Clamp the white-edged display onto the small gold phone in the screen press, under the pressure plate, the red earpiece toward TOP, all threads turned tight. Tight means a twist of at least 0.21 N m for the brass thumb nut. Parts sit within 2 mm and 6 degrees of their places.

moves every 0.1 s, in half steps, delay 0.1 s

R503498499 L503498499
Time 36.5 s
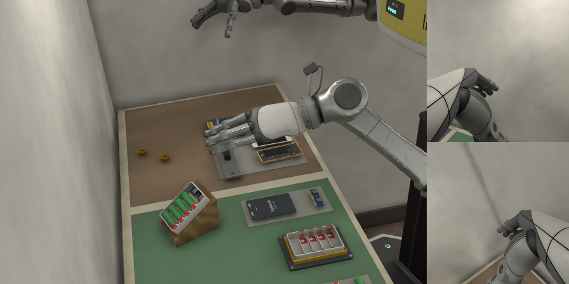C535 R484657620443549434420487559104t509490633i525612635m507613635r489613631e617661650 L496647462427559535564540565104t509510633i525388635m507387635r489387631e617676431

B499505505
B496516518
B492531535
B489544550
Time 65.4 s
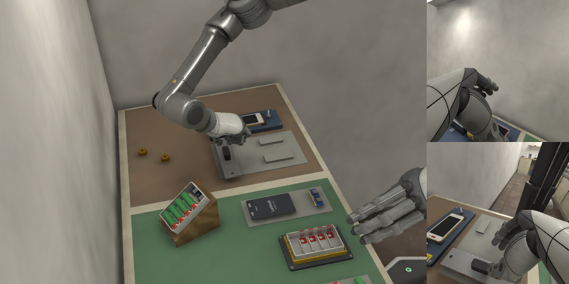C535 R491708542493591542599500516033t515526634i526575635m507575635r489544572e513622571 L548647401420559513543540581104t509510633i525388635m507387635r489387631e673676405

R495532527500498500500
R494542529
R497544521
R500538512
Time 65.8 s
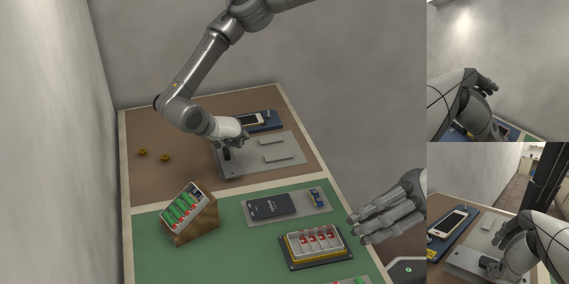C535 R489714547493591542599500517033t515526634i526575635m507575635r489544572e514625571 L548647401420559513543540581104t509510633i525388635m507387635r489387631e673676405

R502528504
R503520499
R503510499
hold
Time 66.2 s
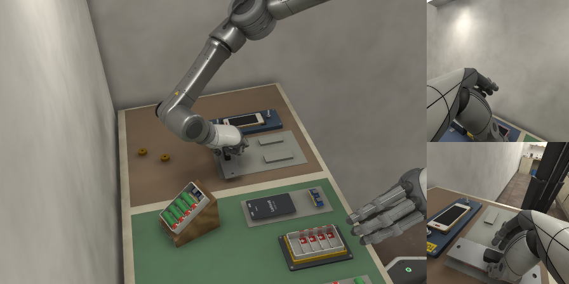C535 R489722549493591542599500517033t515526634i526575635m507575635r489544572e515629568 L548647400420559513543540581104t509510633i525388635m507387635r489387631e673676405

hold
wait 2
Rt500501500i500498500m500498500
Rt501504500i500495500m500495500
Ri500495500
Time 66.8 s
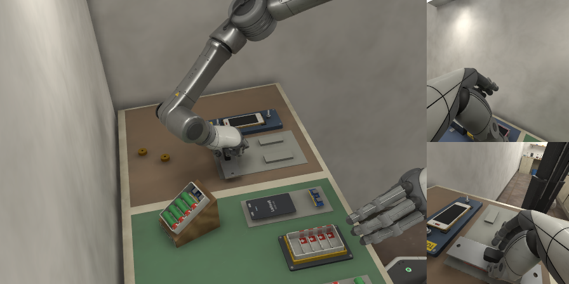C535 R489722549493591542598500517031t515527634i526574635m507574635r489544572e515629568 L548647401420559513543540581104t509510633i525388635m507387635r489387631e673676405

Rt501504500i500495500m499500500
Rt501503500i500495500m500502500
Rt500499500i500495500
Ri500495500
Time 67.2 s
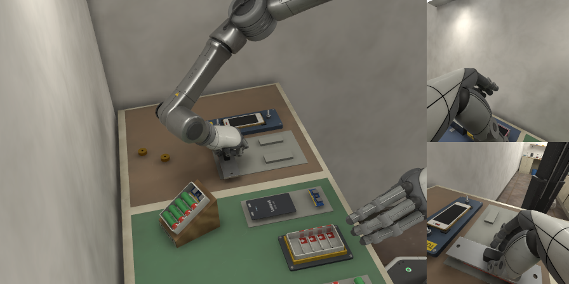C535 R489722549493591542598500517023t515531634i526567636m507574635r489544572e515629568 L548647401420559513543540581104t509510633i525388635m507387635r489387631e673676405

Ri500495500
Ri500495500
hold
Rt501510498i499495498m500495498r500500498
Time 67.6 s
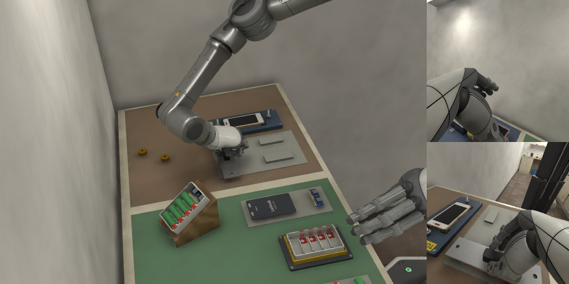C535 R489722549493591542598500517023t515529634i526562636m507574636r489544572e515629568 L548647401420559513543540581104t509510633i525388635m507387635r489387631e673676405

Rt502521494i498492496m499490496r500500497
R503496499t503528490i497488494m499487495r500500497
R504484500t502524492i497486494r500500497
R503472502t501522492i496482493m500493498r500500497
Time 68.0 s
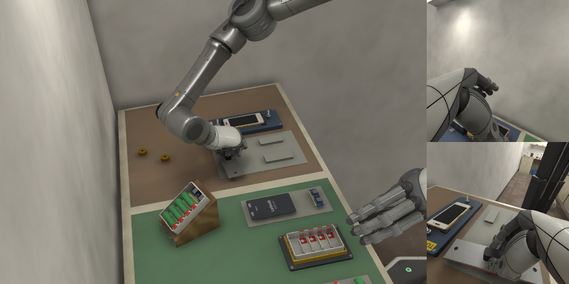C535 R489722549493591542598500517013t516536633i526564635m506566632r489544569e515629568 L548647401420559513543540581104t509510633i525388635m507387635r489387631e673676405

R503458502498498499500t501522492i497481493m500493498r500500497
R504448505498496499500t501523492m500492498r500500497
R508444514497486498500t501524492r500501497
R512446526496476495500t501524491i495483493r500501497
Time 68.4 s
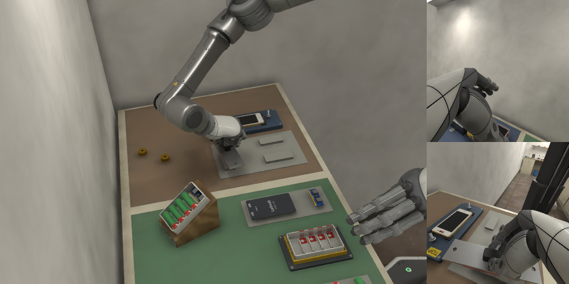C535 R489713550492591540598500520013t516534633i528561635m507565633r489544565e514624572 L548647401420559513543540581104t509510633i525388635m507387635r489387631e673676405

R517456538492466493500t502525491r500501497
R519468546490458494500t502525490
R522476553491450495500t502525491r500501498
R521482555493448496500t501525491
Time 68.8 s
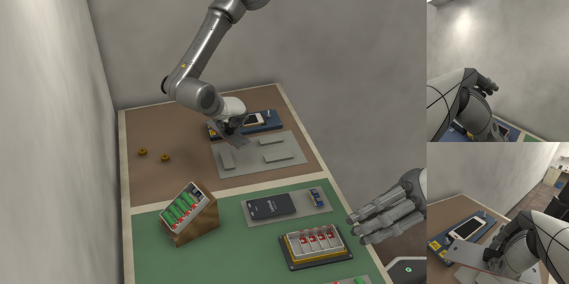C535 R492705558485594531589499546013t516534634i526562636m507564633r489545561e515614583 L548647401420559513543540581104t509510633i525388635m507387635r489387631e673676405

R521486555495448497500t501525491r500502499
R521490555495448497500t501525491
R519492554496448500500t501525491
R521494555496448502500t501525491
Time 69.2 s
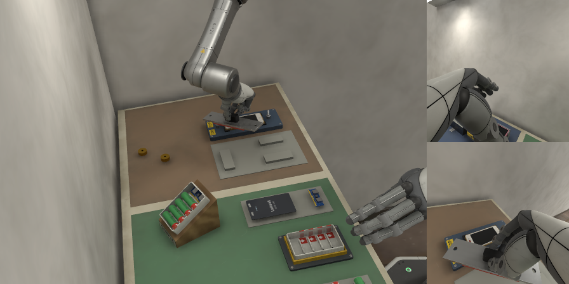C535 R495704569477595519564500577013t516534634i526562636m507564633r489547560e519604594 L548647401420559513543540581104t509510633i525388635m507387635r489387631e673676405

R521496555500448504500t501525491
R521498555500448507500t501525491
R521498555500448507500t501525491
R522502556502448508500t501525491
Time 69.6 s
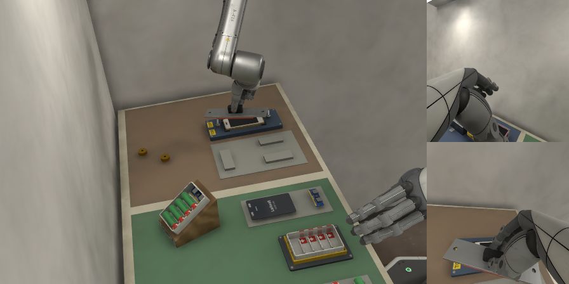C535 R499704581468594507529503596013t516534634i526562636m507564633r489547560e525594603 L548647401420559513543540581104t509510633i525388635m507387635r489387631e673676405

R520506552503450511500t501525491m500493496
R519510549503454511500t501525491
R517516541503464511500t501524491
R513524529502472508500t501524491m499493497
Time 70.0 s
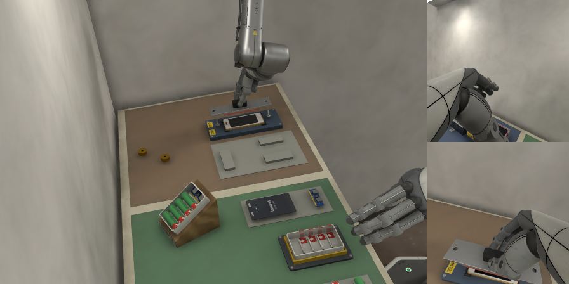C535 R502706591461592495493502600013t516534634i526562636m507564633r489547560e530588609 L548647401420559513543540581104t509510633i525388635m507387635r489387631e673676405

R509528517501484505500t501525491
R505528508t500525491
R503516502t500524491
Rt500524491
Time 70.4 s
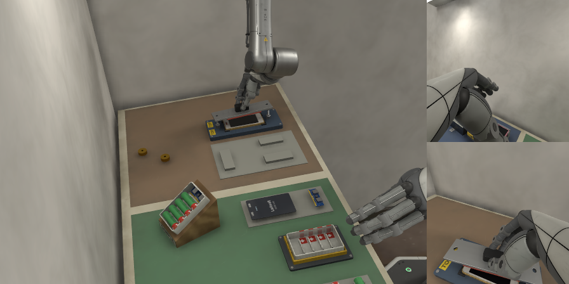C535 R503712594458590492483501598013t516534634i526562636m506564633r489547560e531592610 L548647401420559513543540581104t509510633i525388635m507387635r489387631e673676405

Rt500524491
Rt500524491
R503498499t500524491
R505502496500510500500t500524491
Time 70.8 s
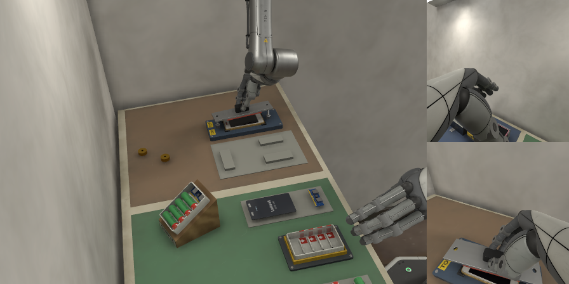C535 R503712594458590492483501599013t516534634i526562636m506564633r489547560e531592610 L548647401420559513543540581104t509510633i525388635m507387635r489387631e673676405

R506506494498520499500t500524491
R504506498498516499500t500524491
R503504502t500524491
R504504505t500524491
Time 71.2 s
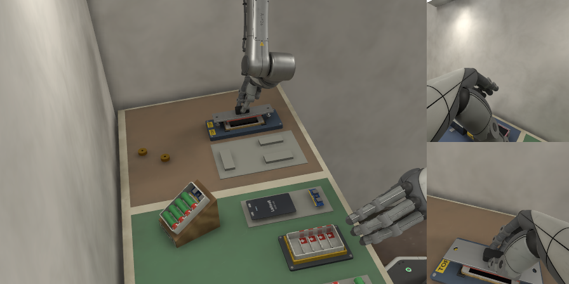C535 R503714594458591495493502600013t516534634i526562636m506564633r489547560e530595609 L548647401420559513543540581104t509510633i525388635m507387635r489387631e673676405

R503506502t500524491
R503510499t500524491
R503512499t499524491
R503512499t499524491
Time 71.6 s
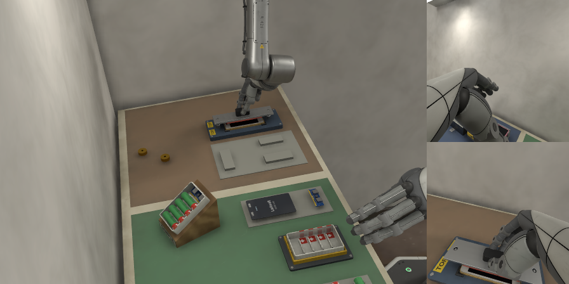C535 R503717594458591495493502600013t516534634i526562636m506564633r489547560e530596609 L548647401420559513543540581104t509510633i525388635m507387635r489387631e673676405

R503510499t499524491
R503508499t499524491
R503504499t499524491
Rt499524491
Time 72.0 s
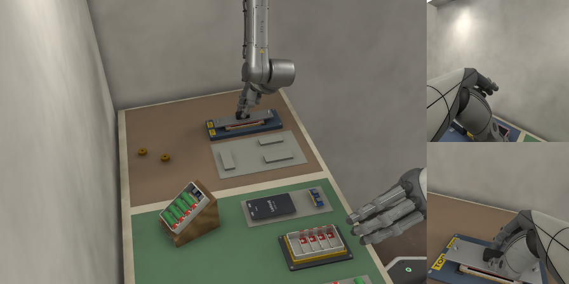C535 R503719594458591495493502600013t516534634i526562636m506564633r489547560e530599608 L548647401420559513543540581104t509510633i525388635m507387635r489387631e673676405

Rt499524491
Rt499524491
Rt499524491
R503498499t499518494i497487496m500495498
Rt499506498i499496498m500498499
Rt500499500i500501500m500501500
hold
Ri500501500m500501500
Rt500499500i500501500m500501500
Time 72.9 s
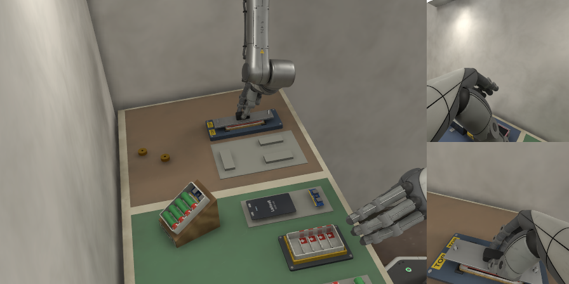C535 R503719594458591495492502600017t516532634i526564636m507566633r489547560e530600608 L548647401420559513543540581104t509510633i525388635m507387635r489387631e673676405

Rt500498500i500503500m500503500
Rt499494500i500508500m500508501r500499503
Rt499494500i500511499m500509501r500497506
Rt499496500m500506501r500497507
Rt500499500i500504500m500502501r500498507
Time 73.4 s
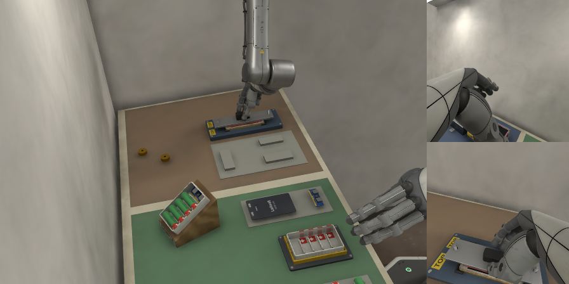C535 R503719594458591495492502600031t515526634i526573635m507574634r489545564e530600608 L548647401420559513543540581104t509510633i525388635m507387635r489387631e673676405

Rr500499505
hold
hold
R503482499r500500501
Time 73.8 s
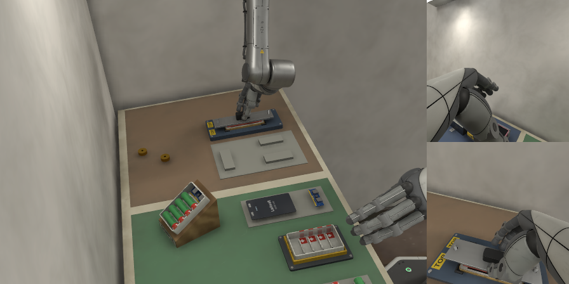C535 R503719594458591495492502600033t515526634i526575636m507575635r489543570e530600608 L548647401420559513543540581104t509510633i525388635m507387635r489387631e673676405

R501462498
R492446490502498501500
R476438481503496502500t500498500i499502499m500502500
R451446461506490501500t499496500i499505499m500505500
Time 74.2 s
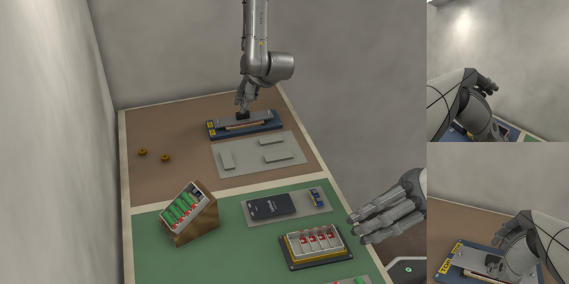C535 R502711593458591496492501600033t515526634i526575636m507575635r489543571e530594609 L548647401420559513543540581104t509510633i525388635m507387635r489387631e673676405

R426462441510486503500i500504500
R410478432513484506500
R404486428513482506500e465530458
R404492428513482506500t500499500
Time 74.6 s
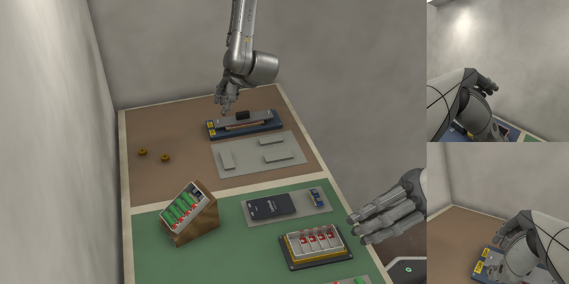C535 R485704581456590498481493598041t514522634i526579635m507580635r489543571e527593606 L548647401420559513543540581104t509510633i525388635m507387635r489387631e673676405

R406496427515482507500
R408502428515482507500
R408508428513482506500
R417522436511484504500
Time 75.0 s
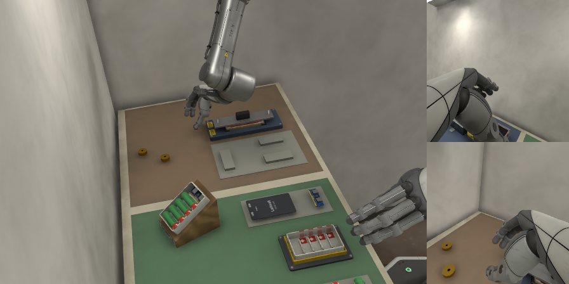C535 R464704565453588502469482593042t514522634i526579635m507580635r489543571e520601595 L548647401420559513543540581104t509510633i525388635m507387635r489387631e673676405

R433536448511488504500
R465542469
R488540488501496503500
R502524501
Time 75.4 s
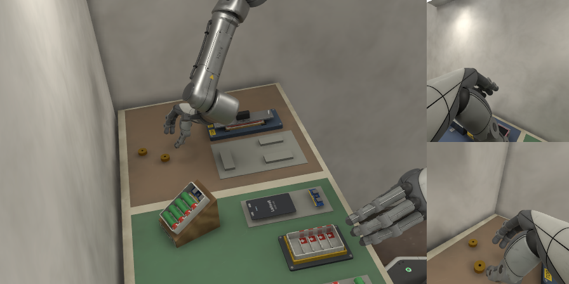C535 R451712556452588504463476590042t514522634i526579635m507580635r489543571e515612583 L548647400420559513543540581104t509510633i525388635m507387635r489387631e673676405

hold
R504498500
hold
R501500498501500498500
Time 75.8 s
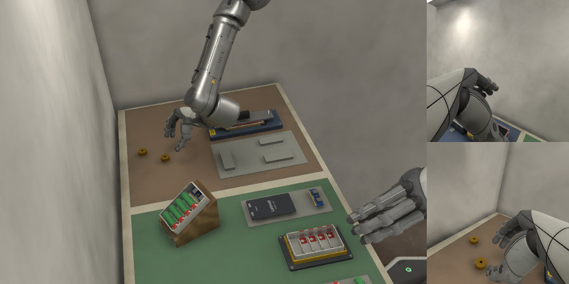C535 R451714556451587503462476590042t514522634i526579635m507580635r489543571e515614582 L548647401420559513543540581104t509510633i525388635m507387635r489387631e673676405

R497502501501500491500
R492502502499500486500
R485504502498500476500
R477510503498500468500
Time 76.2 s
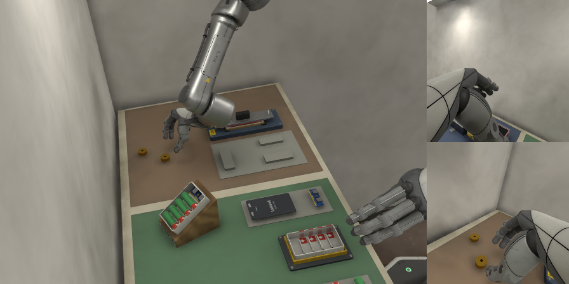C535 R450716556459591503461479589042t514522634i526579635m507580635r489543571e515614581 L548647401420559513543540581104t509510633i525388635m507387635r489387631e673676405

R474514501497500463500
R476516502497500463500
R476518502497500466500
R478522501497500470500
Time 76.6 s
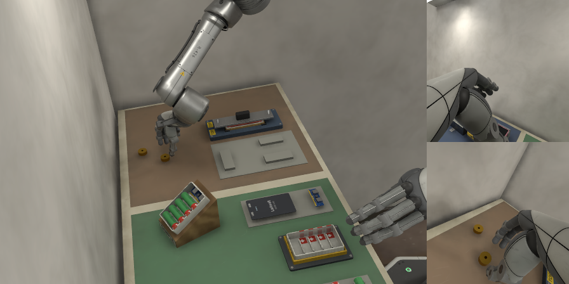C535 R445720557484599502457492590042t514522634i526579635m507580635r489543571e513615578 L548647401420559513543540581104t509510633i525388635m507387635r489387631e673676405

R485526502497500477500
R493528503499498486500
R499524502500498493500
R502516501
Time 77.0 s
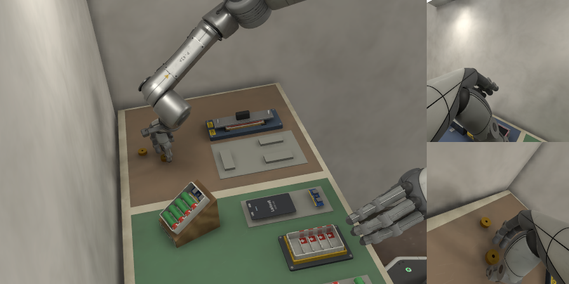C535 R442726557500600500456500590042t514522634i526579635m507580635r489543571e513621571 L548647401420559513543540581104t509510633i525388635m507387635r489387631e673676405

R502506501
hold
R503498499
hold
Rt500501500i500498500m500499500
Rt501504500i500495500m500496500
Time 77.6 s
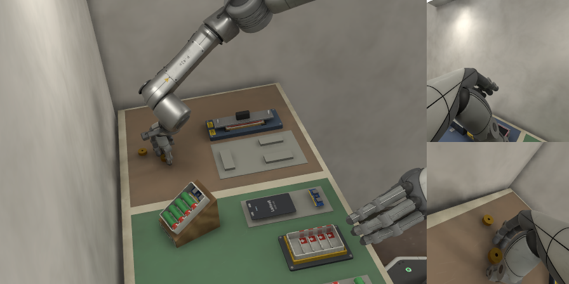C535 R442728557500600500456500590042t514522634i526579635m507580635r489543571e513623569 L548647401420559513543540581104t509510633i525388635m507387635r489387631e674676405

hold
Rt501504500i500495500m500496500
Rt501503500i500495500m500496500
Rt500503500i500495500m500496500
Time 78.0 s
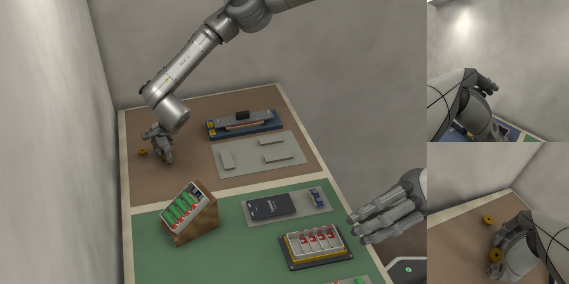C535 R442728557500600500456500590033t514526634i526574635m507576635r489543571e513623569 L548647401420559513543540581104t509510633i525388635m507387635r489387631e673676405

Rt500503500i500495500m500496500
Rt501503500i500495500m500496500
Rt501504500i500495500m500496500
Ri500495500m500496500
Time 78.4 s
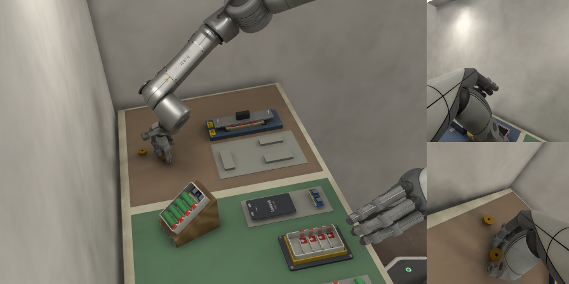C535 R442728557500600500456500590025t515529634i526568636m507571635r489543571e513623569 L548647401420559513543540581104t509510633i525388635m507387635r489387631e673676405

Rt500499500i499499499m500496500
Ri499500499m500499500
Rt501507498i499496498m500499499r500500499
Rt502515497i499493499m500497499r500500497
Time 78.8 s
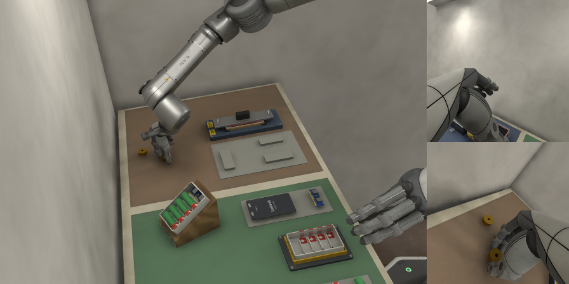C535 R442728557500600500456500590023t515528634i526566635m507567635r489543571e513623569 L548647401420559513543540581104t509510633i525388635m507387635r489387631e673676405

R504494500t501514497m500496498
R504482500t501512497i499493498r500500497
R504468500t500511498i499492498m500495498r500500497
R504452500500502500500t500511497r500500497
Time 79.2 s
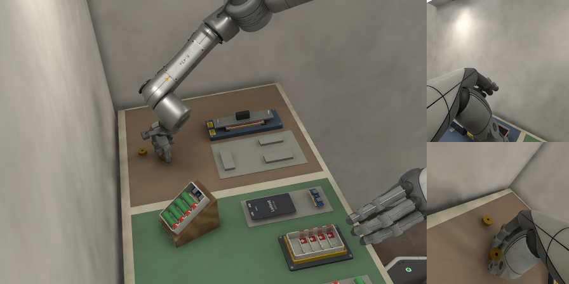C535 R442727557500600500456500590020t515531634i526566636m507568635r489543568e513622570 L548647401420559513543540581104t509510633i525388635m507387635r489387631e673676405

R509440505501502503500t500511497r500500497
R519434511503506511500t501512497r500501497
R533434520504510521500t501514496i498492497m500494498r500501497
R547446531505514534500t501516496i498491497r500501497
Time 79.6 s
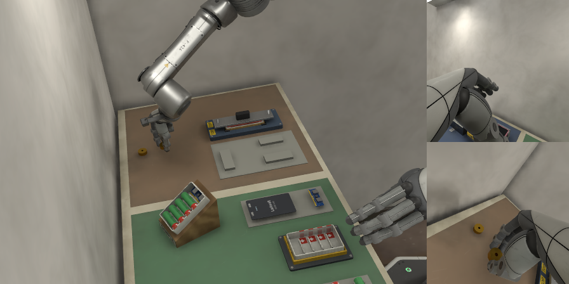C535 R444716558496600501458497591019t515531634i526565636m507568635r489544564e513613576 L548647401420559513543540581104t509510633i525388635m507387635r489387631e674676405

R559462538505518545500t501517495m500493497r500501498
R566476545506520548500t501517495r500501498
R570486550502522543500t501516495r500501499
R576492555495526527500t501516495r500502499
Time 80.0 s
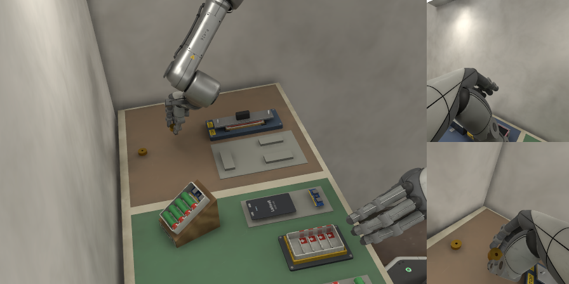C535 R454707566467594507472484595019t515531634i526565636m507567635r489545561e516605588 L548647401420559513543540581104t509510633i525388635m507387635r489387631e674676405

R579494562490528508500t501516495
R574496563488526486500t501516496
R565500558486524466500t501516496
R553504551483522455500t501516496
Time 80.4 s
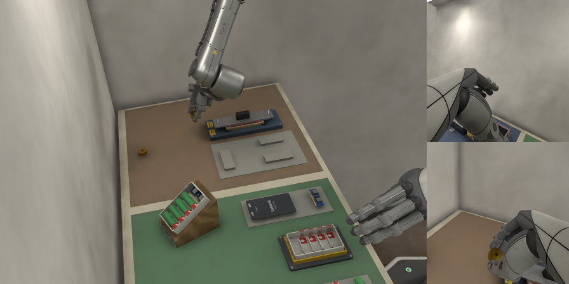C535 R469706579461592508491487599019t515531634i526565636m507567635r489547560e521600597 L548647401420559513543540581104t509510633i525388635m507387635r489387631e673676405

R544508543485520451500t501516495
R535520535488516458500t501516495
R528530527491512469500t501516495
R520534517494508482500t501516496
